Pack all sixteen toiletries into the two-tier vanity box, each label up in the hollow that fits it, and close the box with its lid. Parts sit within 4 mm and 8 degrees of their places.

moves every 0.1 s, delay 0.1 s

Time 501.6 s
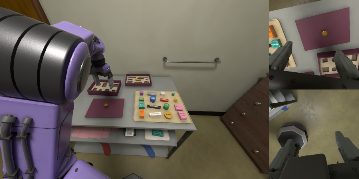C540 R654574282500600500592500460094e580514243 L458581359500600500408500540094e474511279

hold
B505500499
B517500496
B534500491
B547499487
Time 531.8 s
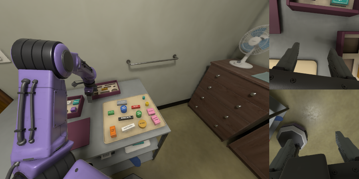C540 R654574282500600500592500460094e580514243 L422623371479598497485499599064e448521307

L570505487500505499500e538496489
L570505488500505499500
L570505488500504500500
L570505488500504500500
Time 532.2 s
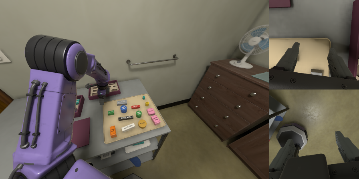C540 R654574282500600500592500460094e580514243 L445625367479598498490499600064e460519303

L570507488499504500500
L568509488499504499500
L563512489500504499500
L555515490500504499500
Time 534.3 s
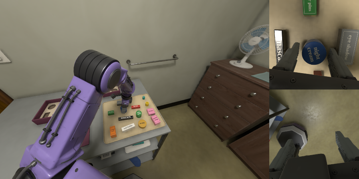C540 R654574282500600500592500460094e580514243 L481641361479598500497500600064e480527303

L500500500500500500480
hold
hold
hold
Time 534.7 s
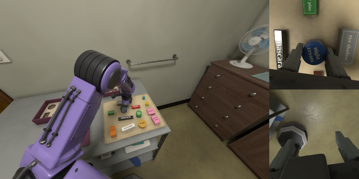C540 R654574282500600500592500460094e580514243 L481641361479598500497500600049e480527303

L500498500
L500489500e501495494
L499477500e498489489
L493463500e492482483
L484455500500501500500e485477481
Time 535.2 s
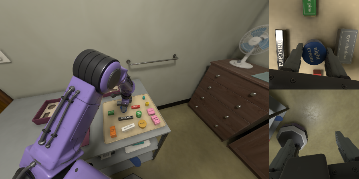C540 R654574282500600500592500460094e580514243 L481638361479598500497500600049e480526301

L465459501500502500500
L448470502500503500500
L434483503
L429491503499503500500
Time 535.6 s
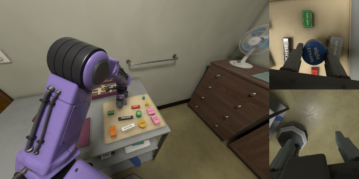C540 R654574282500600500592500460094e580514243 L472625361479598500499499600049e474519296

L427496503
L427497502500503501500
L426497503500503501500
L426497503500503501500e464498504
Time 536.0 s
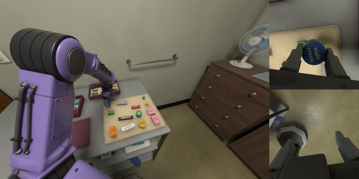C540 R654574282500600500592500460094e580514243 L449623362480598500502500600049e461515297

L426498503500503501500e464500504
L426498503500503501500e463502504
L427498503e461504503
L427497503501503501500e459505503
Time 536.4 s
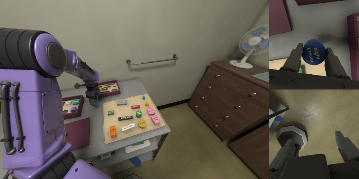C540 R654574282500600500592500460094e580514243 L425622363480598501506500600049e448515299

L427497502501503500500e459507502
L426497503e458510502
L426497503500503501500
L426498503500503501500
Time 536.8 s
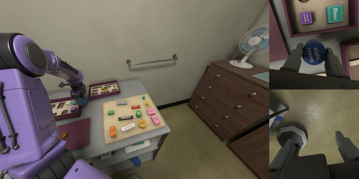C540 R654574282500600500592500460094e580514243 L398621364480598502509500600049e431518300

L426498503500503501500
L426497503500503501500
L426497503e466523505
L426497503501503501500e468526507
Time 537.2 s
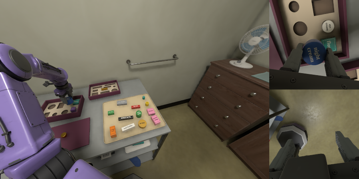C540 R654574282500600500592500460094e580514243 L378621365480598502512500599049e420523300

L427498503
L428499504501503501500
L432503504500503501500
L439508503
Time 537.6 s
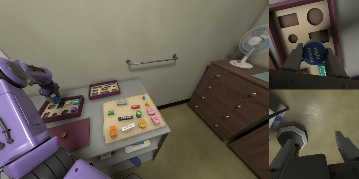C540 R654574282500600500592500460094e580514243 L354620366480598503515500599049e409532302

L454513502
L470515501501501501500
L485511501
hold
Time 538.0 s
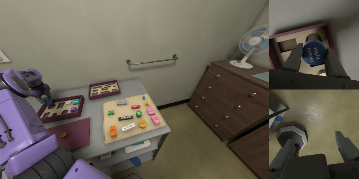C540 R654574282500600500592500460094e580514243 L336625367480598503518501598049e400546304

hold
hold
hold
L501512501
L502523500
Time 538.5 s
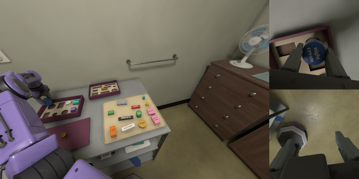C540 R654574282500600500592500460094e580514243 L335625367479598504518500598049e399547304

L502530500
L501527500
L501520500
L501513500
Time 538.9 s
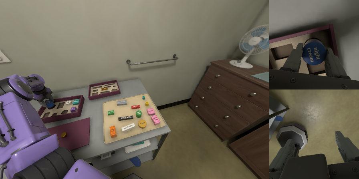C540 R654574282500600500592500460094e580514243 L336633367479598504518500598049e398550305

L500508499
hold
L500501500
hold
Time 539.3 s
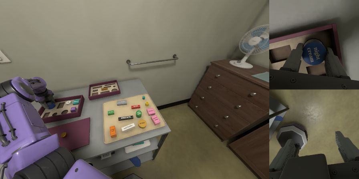C540 R654574282500600500592500460094e580514243 L336637367479598504518500598049e398552306

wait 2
L500504500
L500509500500500499510
L500509500500500499507
L500504500
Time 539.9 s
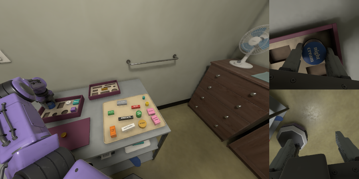C540 R654574282500600500592500460094e580514243 L336638367479598504518500598060e398553306

L500492500500500500500
L501478500
L503462499500501500500
L509453499500503499500
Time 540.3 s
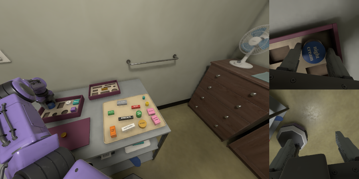C540 R654574282500600500592500460094e580514243 L336637367480598504518500598056e398552306

L528457498499506497500
L548469496498509495500e525455492
L563483493498512494500e535453496
L570492492498513493500e538457497
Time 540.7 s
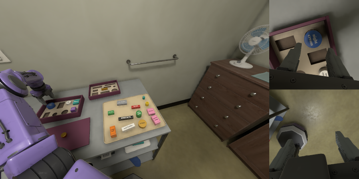C540 R654574282500600500592500460094e580514243 L343624367482598505523500597056e402541303

L573498492497513493500e539464499
L574502492497513493500e535470497
L574504492497513493500
L574504492497513493500
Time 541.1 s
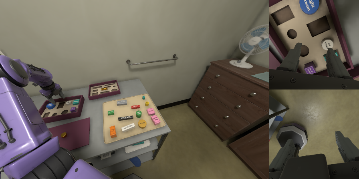C540 R654574282500600500592500460094e580514243 L365622365490599504537500593056e414528302

L574503493496513493500
L575503493496513493500
L575503492496513493500
L574504492496513493500e521488496
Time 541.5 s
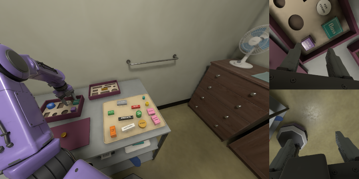C540 R654574282500600500592500460094e580514243 L389623362497600502550500587056e422521299

L574503492496513494500
L574503492495513494500
L574503492495513494500
L574503492495513494500
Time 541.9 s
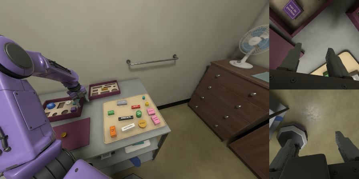C540 R654574282500600500592500460094e580514243 L413624360503600497562500579056e429517297

L573503492495513494500
L573503492495513494500
L573503491494513495500e521501508
L573503492494513495500e523502509
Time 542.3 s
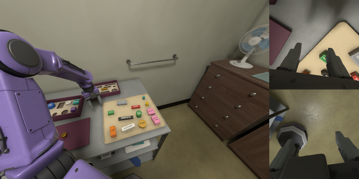C540 R654574282500600500592500460094e580514243 L436624357508599491573500569056e435516298

L573503492494513495500e524504511
L573502491494513495500e523505512
L573502491494513495500e524507513
L573502491494513496500e521510515
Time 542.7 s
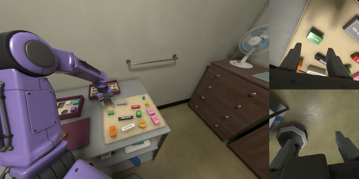C540 R654574282500600500592500460094e580514243 L460625354511598483582501558056e442517301

L572503491494513496500e521513516
L572503492494513496500e524515517
L571503492494513496500e529517517
L571505492494512496500e532519518
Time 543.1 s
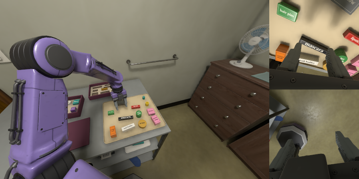C540 R654574282500600500592500460094e580514243 L483626352511596475589501545056e450520306

L566509492494511497500e532522517
L558513493494510497500e530524517
L542516495496508498500
L527517497497505498500
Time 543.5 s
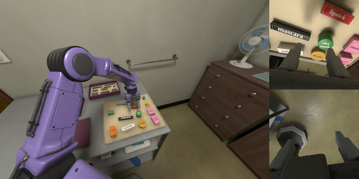C540 R654574282500600500592500460094e580514243 L505628349510594467595501532056e461527311

L513513498
hold
hold
hold
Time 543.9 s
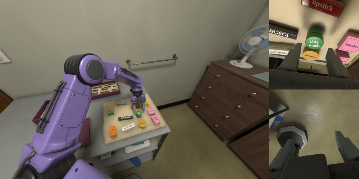C540 R654574282500600500592500460094e580514243 L511633348510593464596500528056e465532314

L500500500
hold
L500504500
L499511500
L498517500
L498520500
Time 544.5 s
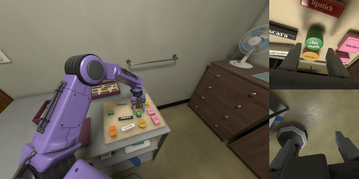C540 R654574282500600500592500460094e580514243 L512634348511593464596500528056e465532315

L499517500
L499512500
L500507500
hold
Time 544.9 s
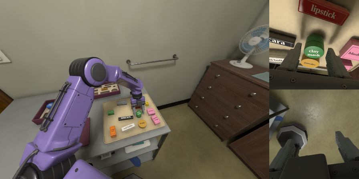C540 R654574282500600500592500460094e580514243 L511640348511593464596500528056e466535317

hold
hold
L500500500500500500481
hold
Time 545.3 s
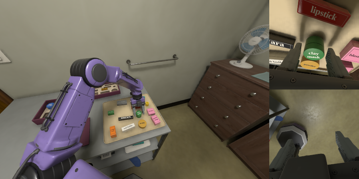C540 R654574282500600500592500460094e580514243 L511641348511593464596500528056e466536317

hold
hold
L500494499
L500484500
L497470500
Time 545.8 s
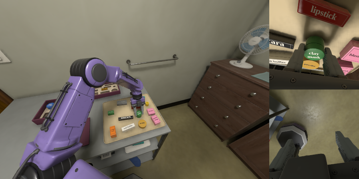C540 R654574282500600500592500460094e580514243 L511640348511593464596500528042e466536317

L492458500500501500500
L478456500e481474483
L459464501500502500500
L442476502500503500500
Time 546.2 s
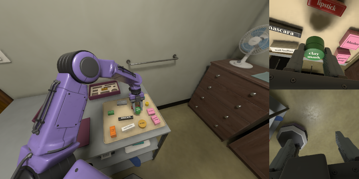C540 R654574282500600500592500460094e580514243 L507628348510593464596500528042e462529313

L432487502
L429493502499503500500
L428497502499503501500e462492491
L428498502500504501500e464494491
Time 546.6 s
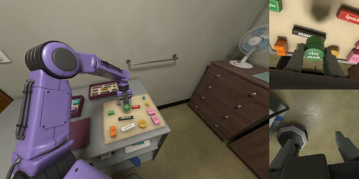C540 R654574282500600500592500460094e580514243 L487623349510593464597499525042e450523309

L427498502e466495490
L427498502500503501500
L427498502500503501500
L427498502500504501500
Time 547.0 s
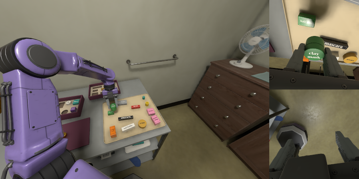C540 R654574282500600500592500460094e580514243 L463622350509593464598499522042e438521306

L427498502
L427499502500503500500
L427498502500503500500e472506492
L427498502500503501500
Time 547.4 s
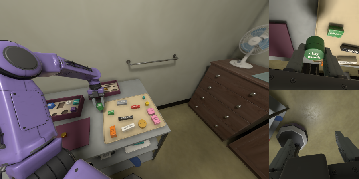C540 R654574282500600500592500460094e580514243 L440621351508593464598499519042e426522303

L427498502500503501500
L427498502500503501500
L427498502499503501500
L426498502500504501500
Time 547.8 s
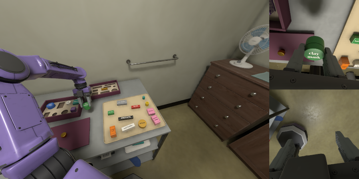C540 R654574282500600500592500460094e580514243 L417620351507593464599499515042e417524300

L427498502
L427499502500503501500
L427500502500503501500
L430503502500503501500
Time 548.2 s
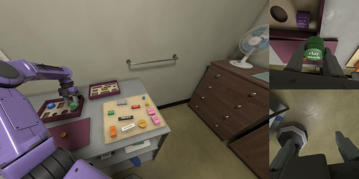C540 R654574282500600500592500460094e580514243 L391620352505593463599499512042e407532300

L435507502500503501500
L447511502
L463515501500502501500
L478514501
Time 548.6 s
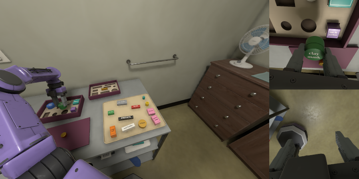C540 R654574282500600500592500460094e580514243 L374622353504593463600499509042e403538301

hold
L496504500
hold
hold
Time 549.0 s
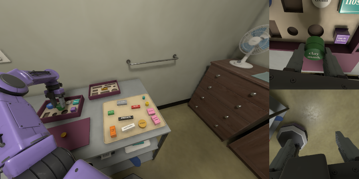C540 R654574282500600500592500460094e580514243 L370625353503593463600500508042e401542303

hold
L500512501
L500523501
L500529501
L500527501
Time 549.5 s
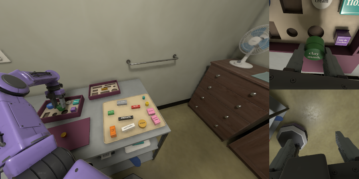C540 R654574282500600500592500460094e580514243 L370628353503593463600500508042e400544304

L499520501
L500514500
L500507500
hold
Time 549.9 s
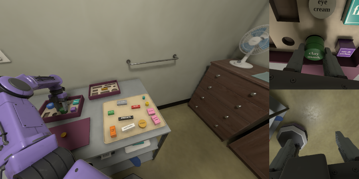C540 R654574282500600500592500460094e580514243 L370636353503593463600500509042e399548305

hold
hold
hold
L500505500
L500509500500500500511
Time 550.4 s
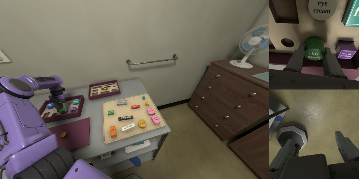C540 R654574282500600500592500460094e580514243 L370637353503593463600500508042e399548305

L500510499
hold
hold
L500498500
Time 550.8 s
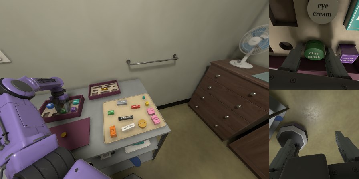C540 R654574282500600500592500460094e580514243 L370640353503593463600500508053e399550305

L500488500
L502477501
L511466502500498500500
L523460503500496500490
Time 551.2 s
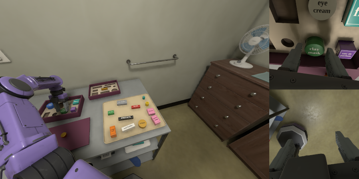C540 R654574282500600500592500460094e580514243 L370635353503593463600500509053e399548305

L541466505500494500500
L557476506500492500500
L568489508499491500500
L573495509499491500500
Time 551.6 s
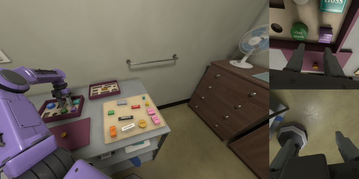C540 R654574282500600500592500460094e580514243 L383625355505593464599500515043e404539303

L574500509499491499500
L575501509500490499500
L575501509500490499500
L575501509500490500500e530489511
